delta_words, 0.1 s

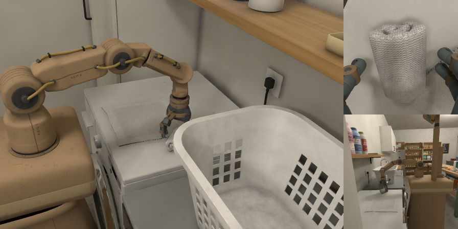R 38 635 858, -1 100 0, -90 -1 43, 77, tips 0 -46 122, 10 45 123, -10 45 123. Camera 679, 2 54 84, 100 -3 0

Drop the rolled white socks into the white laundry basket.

R down 16 away 2 tipaway 0t500500500i500500500m500500500
